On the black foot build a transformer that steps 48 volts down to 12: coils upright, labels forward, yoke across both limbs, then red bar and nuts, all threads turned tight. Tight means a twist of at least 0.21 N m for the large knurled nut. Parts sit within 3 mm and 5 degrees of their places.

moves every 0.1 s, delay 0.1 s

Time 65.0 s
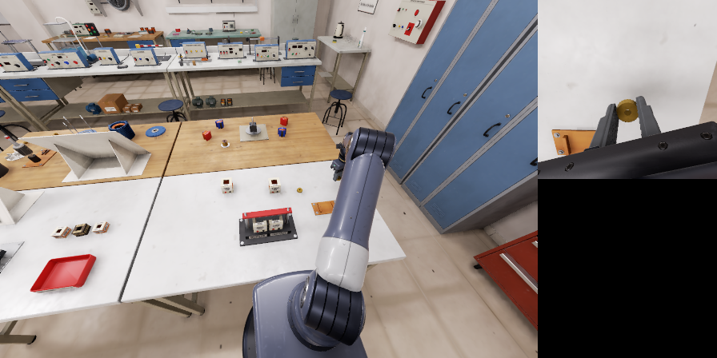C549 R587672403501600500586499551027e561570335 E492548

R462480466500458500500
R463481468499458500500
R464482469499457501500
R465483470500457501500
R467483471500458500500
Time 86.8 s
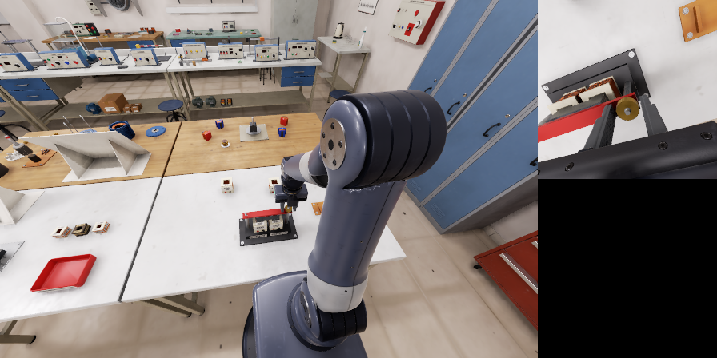C548 R520654346500600501598500518037e530532291 E492548

R501499500500441500500
R500499500500441500500
R500500500500440500500
R501500499500441500500
R501500499500441500500
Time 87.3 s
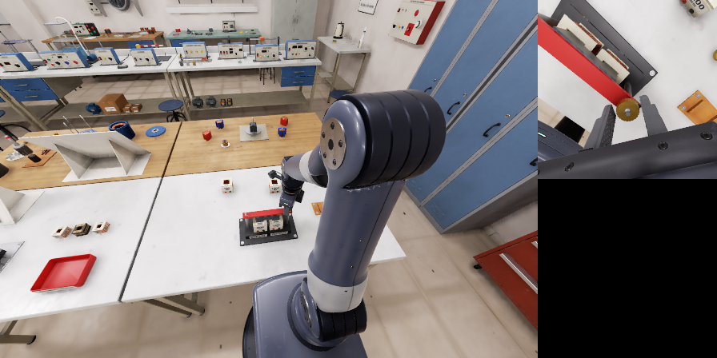C548 R520654346500600501527499596037e530532291 E492548

R500500499500441500500
R500500500500440500500
R501499500500441500500
R501499500500445500500
R501500500500466500500
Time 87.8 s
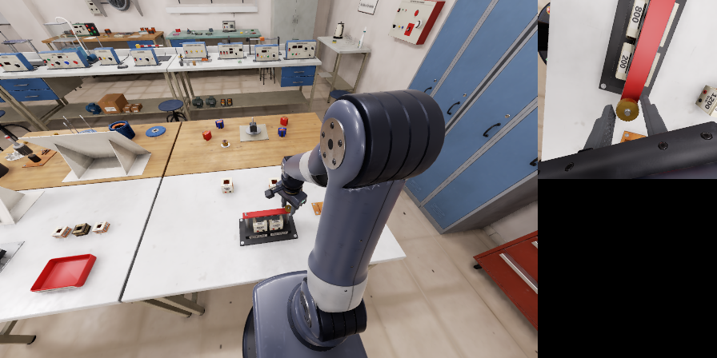C548 R520654346500600500426500568037e530532291 E492548

R500500499500487500500
hold
hold
R501500500500501501463
hold
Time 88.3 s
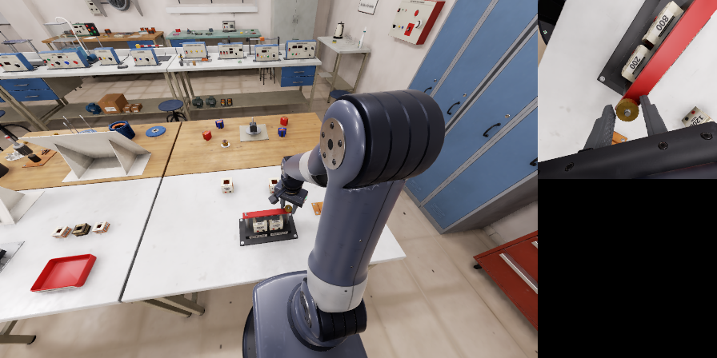C548 R520654346500600500414500551037e530532291 E492548

R501500500500500500500
hold
R500499500500504500500
R500499500500525500500
R501499499500547499500
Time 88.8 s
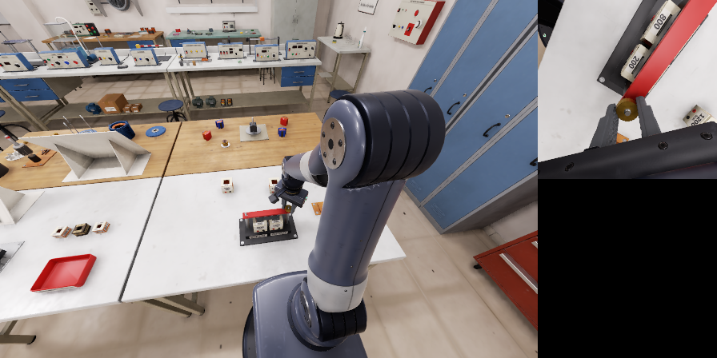C548 R520654346499600500418499557028e530532291 E492548

R501499499500557499500
R501499499500558500500
R501499499500560500500
R501500499500558500500
R501500499500558500500
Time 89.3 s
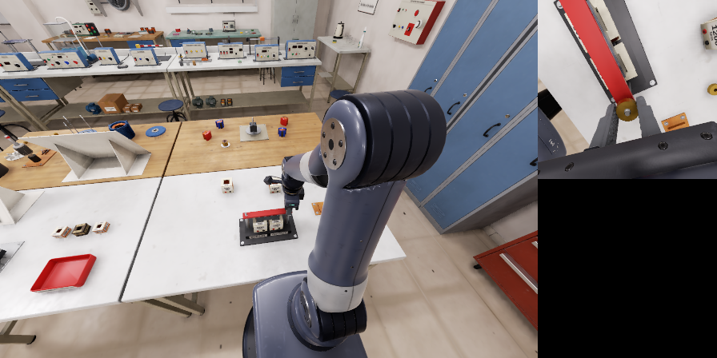C549 R520654346500600501511499599028e530532291 E492548

R501500499499560500500
R501500499499559500500
R501500499500559500500
R501500499500559500500
R500500499499559500500
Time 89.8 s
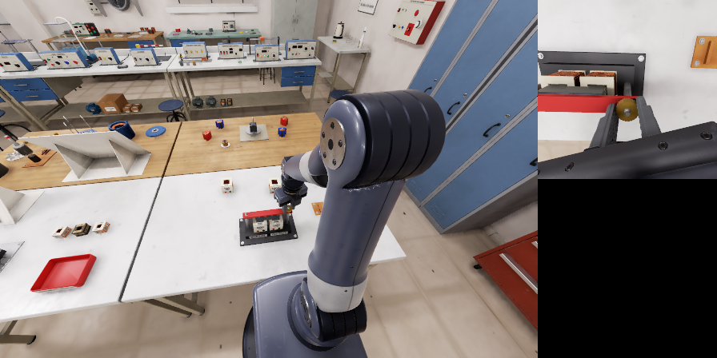C548 R520654346500600501594500534028e530532291 E492548

R500500499499559500500
R500500499500559500500
R500500499500558500500
R500500499500559500500
R500500499500559500500
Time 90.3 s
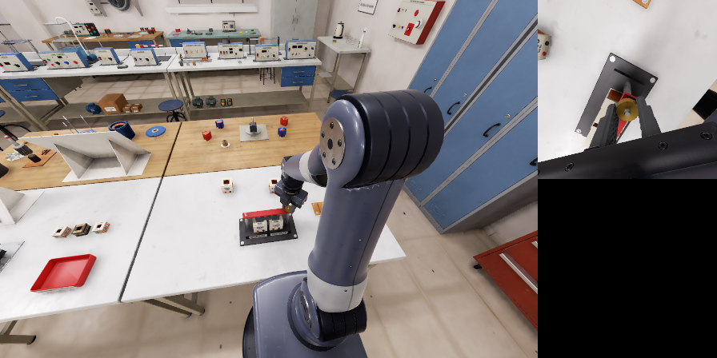C548 R520654346500600501572500431028e529532291 E492548

R500500499500558500500
R500500499500558500500
R500500499500559500500
R500500499500559500500
R500500499500560500500
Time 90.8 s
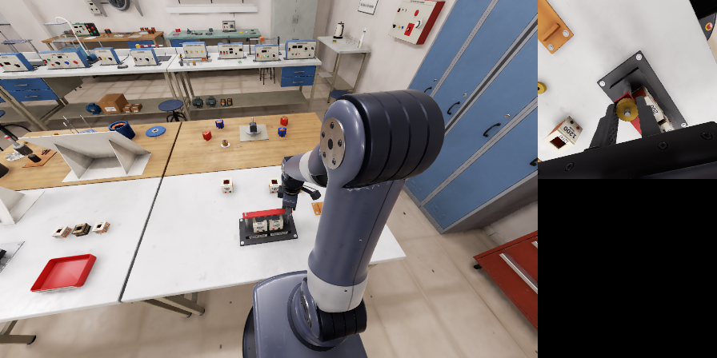C548 R520654346500600501470501405028e530532291 E492548

R500500499500560500500
R500500499500555500510
R500500499500534500500
R500499500500512500500
hold
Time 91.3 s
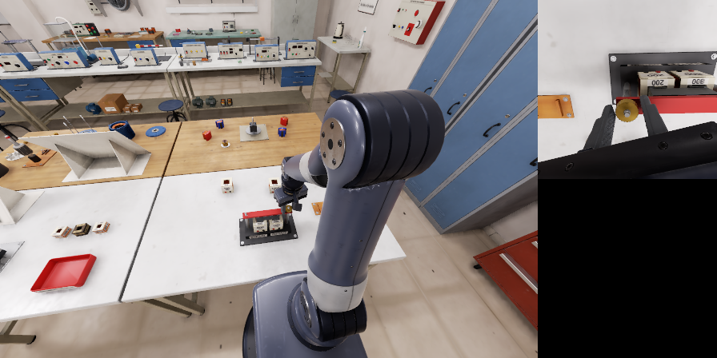C548 R520654346500600501408500460038e530532291 E492548

R501500500500496500500
R501500500500475500500
R500500500500453500500
R500499499500444500500
R501499499500443500500
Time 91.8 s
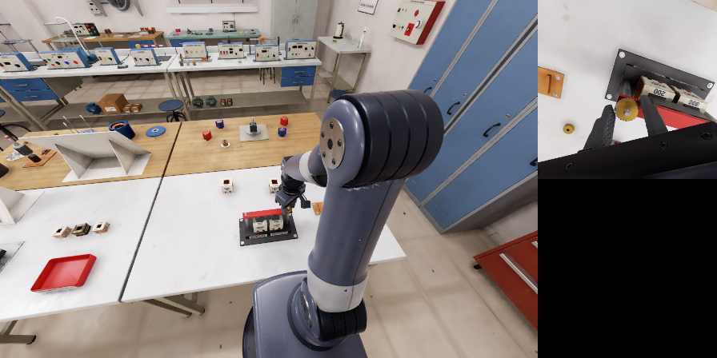C548 R520654346500600501435500424038e530532291 E492548

R501500500500441501500
R501500500500442501500
R501500500500442500500
R500499499500442500500
R500500500500442500500
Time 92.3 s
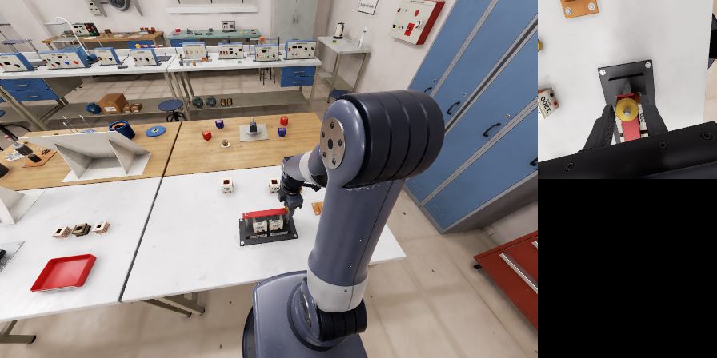C548 R520654346500600501538501408038e530532291 E492548

R501500500500443500500
R501500500500441500500
R500499499500441500500
R500499499500441500500
R501500500500443500500
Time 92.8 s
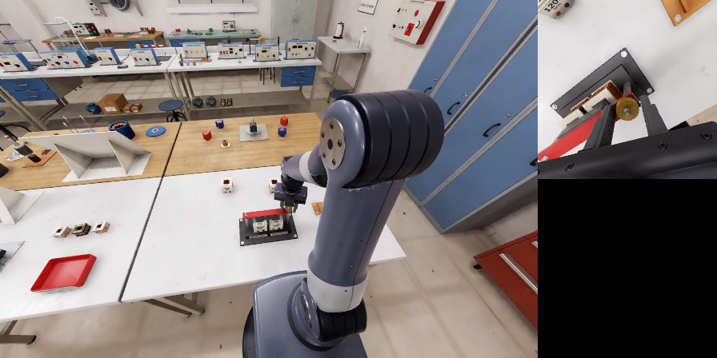C548 R520654346500600501600500491038e530532291 E492548

R501500500500442501500
R500500500500443501500
R500500499500442500500
R501500499500443500500
R501499500500441500500
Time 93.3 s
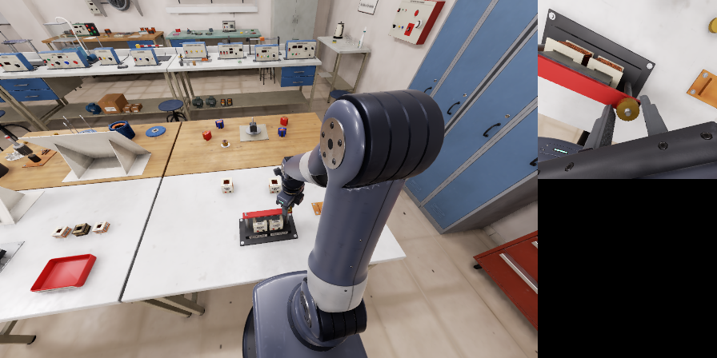C548 R520654346500600501554500584038e530532291 E492548

R501499500501442500500
R500500499501443500500
R500500499500443500500
R500500500500442500500
R501499500500446500500
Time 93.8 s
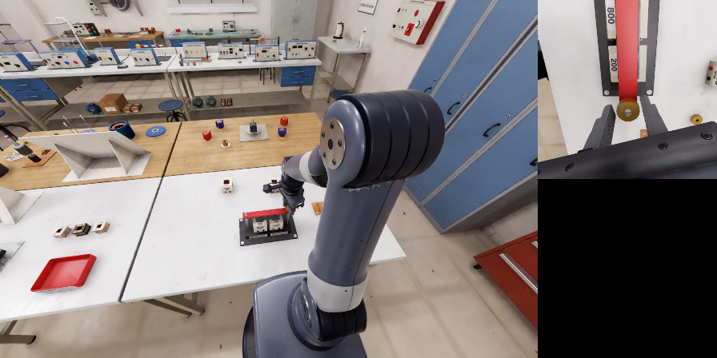C548 R520654346500600501450499586038e530532291 E492548

R501499500500466500500
R501500500500488500500
hold
hold
R500499499500501500463
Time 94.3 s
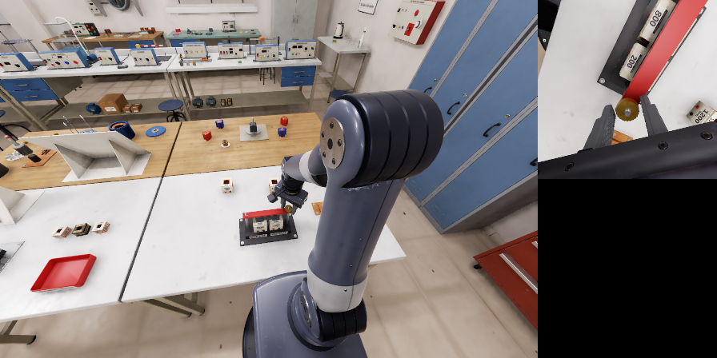C548 R520654346500600500419500558038e530532291 E492548

hold
hold
hold
R501500500500503500500
R501500500500522500500
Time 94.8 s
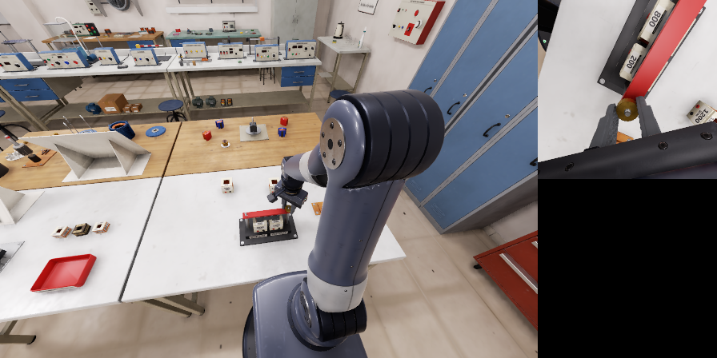C548 R520654346500600500420500559027e530532291 E492548

R501500500500543500500
R501500500500553500500
R501500500500555500500
R501500499500555500500
R501500499500555500500
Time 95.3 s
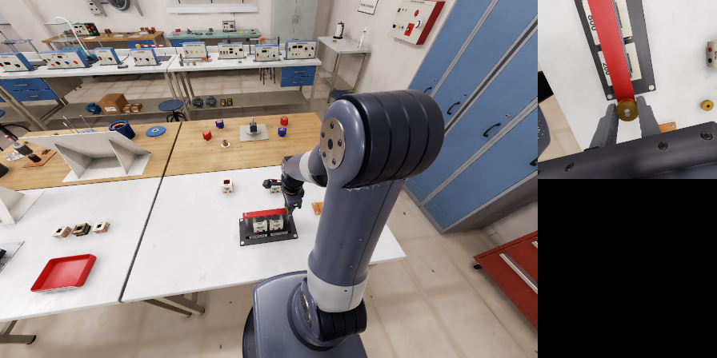C548 R520654346500600501480499598027e530532291 E492548

R501500499500555500500
R501500499500554500500
R501500499500554500500
R501500499500554500500
R501500498500555500500
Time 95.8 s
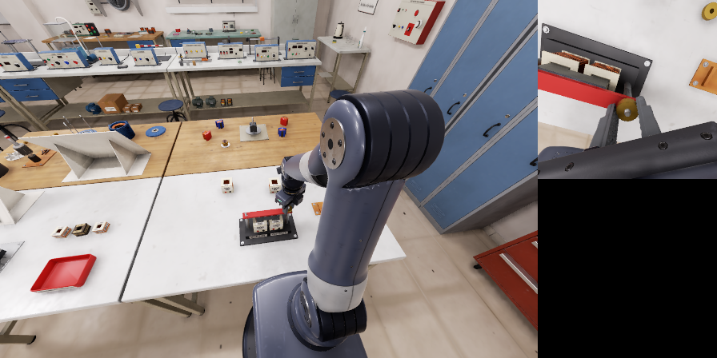C548 R520654346500600501573500568027e530532291 E492548

R501500498500554500500
R501500498499554500500
R500500498499554500500
R500500498499555500500
R500500498500554500500
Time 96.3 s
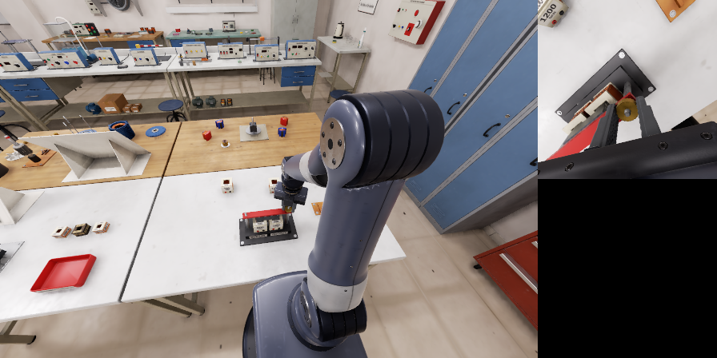C549 R520654346500600501593501463027e530532291 E492548

R500500498500552500500
R500500498499546500500
R500500499499539500500
R500500499500531500500
R500500499500528500500
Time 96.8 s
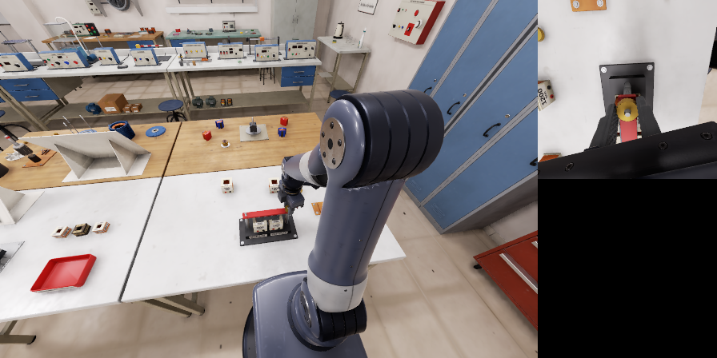C548 R520654346500600501532501405027e530532291 E492548

R500500499500528500500
R500500499500528500500
R499500499500527500500
R499500499500528500500
R500500499500528500500
